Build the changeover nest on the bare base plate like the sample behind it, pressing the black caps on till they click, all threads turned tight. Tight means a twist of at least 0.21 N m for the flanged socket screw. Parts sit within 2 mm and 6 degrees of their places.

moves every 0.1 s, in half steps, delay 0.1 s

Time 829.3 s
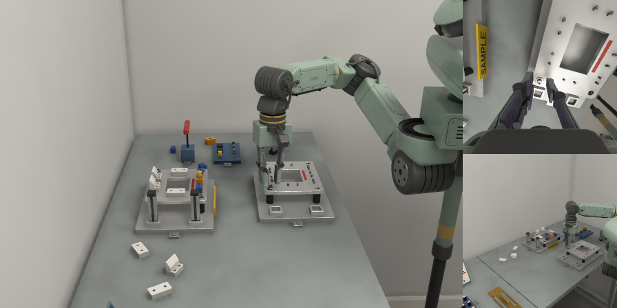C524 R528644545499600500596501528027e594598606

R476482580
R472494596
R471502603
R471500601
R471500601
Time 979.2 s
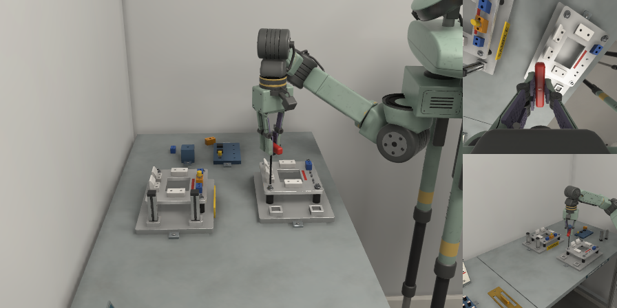C524 R528623543500600500579500561014e552596623

R500500502500390502500e500500500
R500500500500390500500e504496501
R500500500502392500500e500500500
R500498500502392500500e498502498
R500500500500392500500e500500500
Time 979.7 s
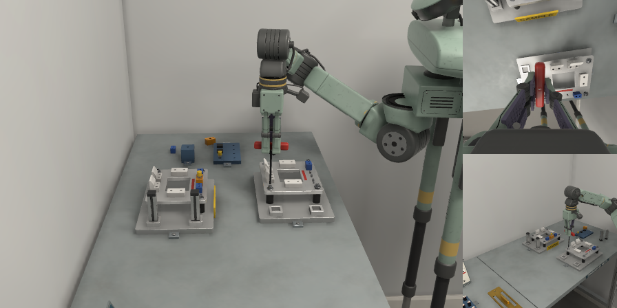C524 R528623543500600500495500600014e552597623

R500500502500394500500e498506500
R500504500500416500500
R500506500500444500500
R500510500500472500500e498506502
R500512500500498500500e511488509
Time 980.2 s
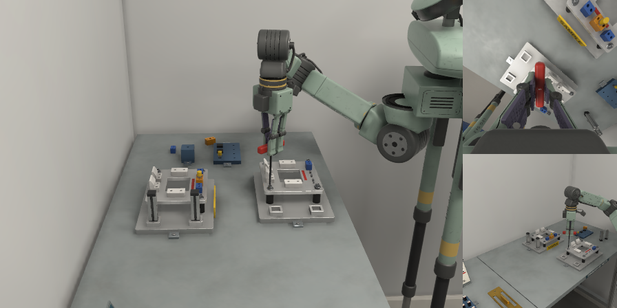C524 R528624543500600500430500571014e550600623

R500508500500544500500e523468509
R500504500500588500500e532454510
R500502500500610500500
R500502500500616500500e529460504
R500502500500614500500e516480500
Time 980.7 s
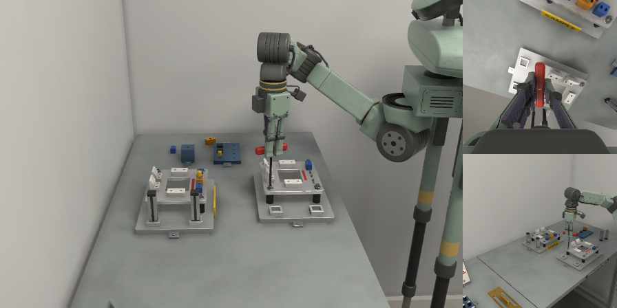C524 R528625543500600500481500598014e557590625

R500502500500614500500e504494499
R500502500500614500500e496504499
R500502500500616500500e502496500
R500502500500616500500e504494499
R500502500500614500500e500500500
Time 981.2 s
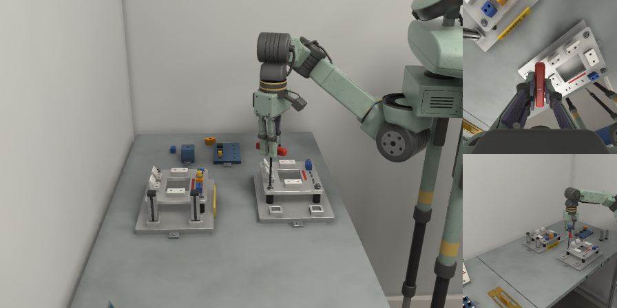C524 R528625543500600500574500568014e558588625

R500502500500616500500e494508499
R498502500500614500500e496504499
R498502500500614500500e498500498
R500502500500616500500e498502498
R500502500500614500500e504496499
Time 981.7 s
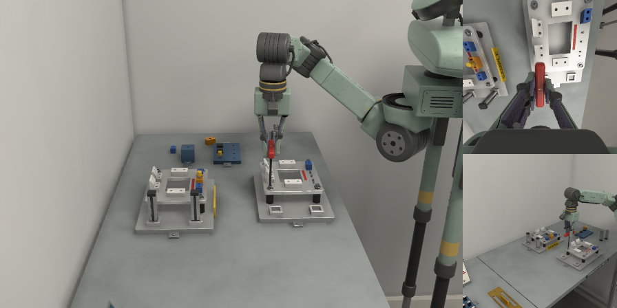C524 R528626543500600500596500473014e558589625

R500500500500616500500e504494499
R500500500500616500500e498502500
R500500500500616500500e494506499
R500500500500614500500e498502500
R500500500500612500500e502498500
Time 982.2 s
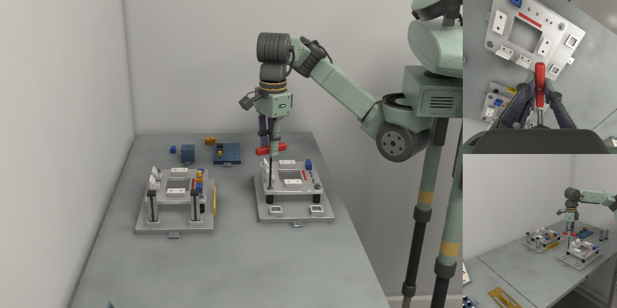C524 R528626543500600500527500404014e558589625

R500500500500614500500e504496499
R500500500500614500500e504496499
R500500500500614500500e502498500
R500500500500614500500e496504501
R500500500500616500500e504494501
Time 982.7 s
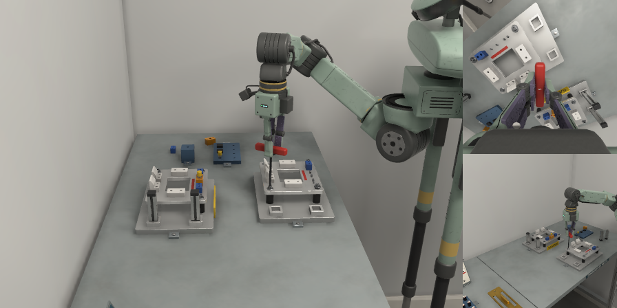C524 R528626543500600500433500426014e558589625

R500500500500606500500e514482500
R500500500500570500500
hold
hold
R500500502500500500500
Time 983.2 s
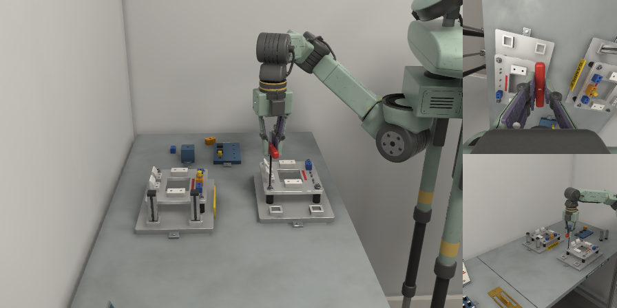C524 R528626543500600500402500478014e560586625

hold
R500494500
R500490500500498500500
R500486500500484500500
R500490500500464500500
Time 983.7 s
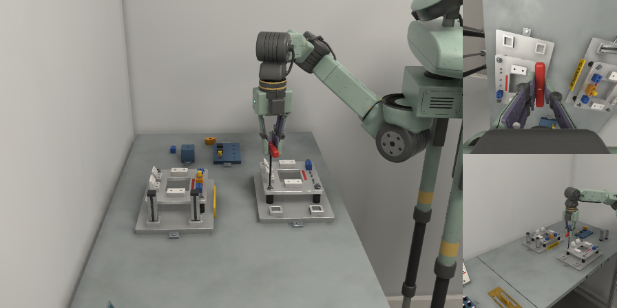C524 R528624543500600500403500477014e560586625

R500496500500434500500
R500500500500408500500e461550495
R500500500500394500500
R500500498502392500500e471536492
R500500500502390502500e483520494
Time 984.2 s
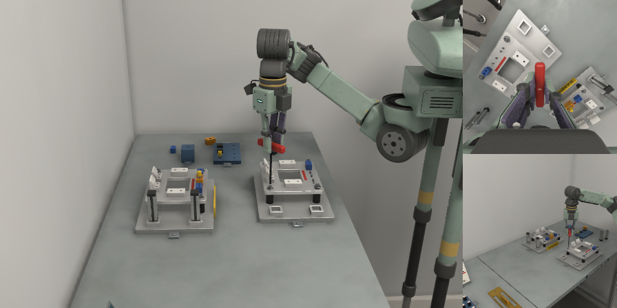C524 R528623543500600500440500420014e553596624

R500500498500390502500e496504499
R500500500500394500500e504496501
R500500500500392500500e500502500
R500500500500392500500e500500500
R500500500500390500500e498502498
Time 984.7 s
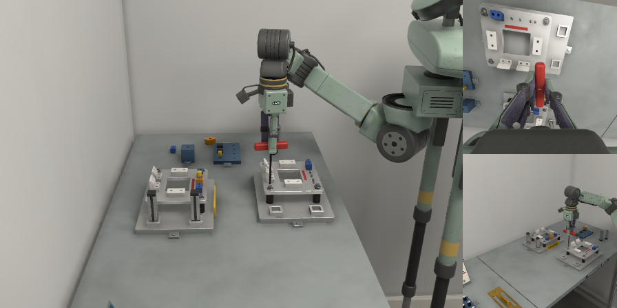C524 R528623543499600500533500405014e552597623

R500500500502392500500e500498498
R500500500500390500500e502496500
R500500500500390500500e500500500
R502500500500392500500e500502500
R500500500500390500500e504494499
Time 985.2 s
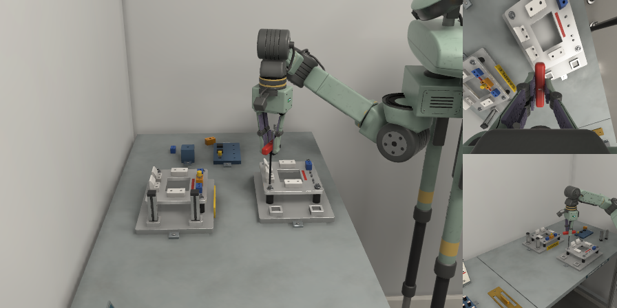C524 R528623543500600500596500474014e552597623

R500498500500394500500e500498500
R500498500500390500500e498502498
R500500500500392500500e498502498
R500500500502392500500e500500500
R502500500500392500500e500498500
